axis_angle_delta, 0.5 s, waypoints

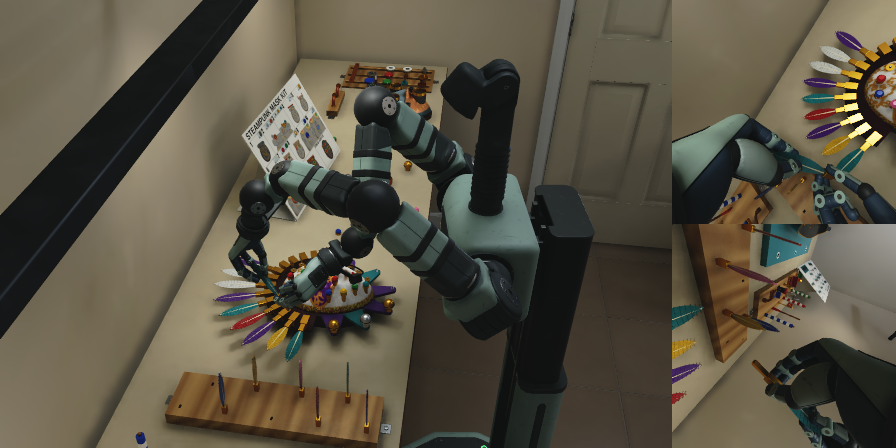R 474 44 205, 83 -19 -53, 24 97 3, 4, tips 13 31 105, 20 48 105, 6 48 105, -9 35 49. L 516 32 265, -40 11 -91, -88 24 41, 1, tips 12 -31 104, 17 -44 106, 3 -45 105, -11 -40 102. Base. Camera 314 1204 1249, 3 -81 -59, -100 -2 -1

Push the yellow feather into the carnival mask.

right position: 1.0 -9.1 -1.9; rotation: 0.44 0.81 -0.39 13.8; gripper: 0.0; thumb: 0.2 1.7 -0.7; index: -0.1 -0.6 -0.2; middle: -0.2 -1.0 -0.5; ring: 0.0 0.0 -0.1
left position: 0.8 7.6 -4.0; rotation: -0.22 -0.94 0.25 16.3; gripper: 2.7; thumb: 0.0 1.2 0.0; index: 0.1 -1.4 0.0; middle: 0.0 -1.4 0.0; ring: 0.0 -1.6 0.0
base: 0.0 0.0 0.0
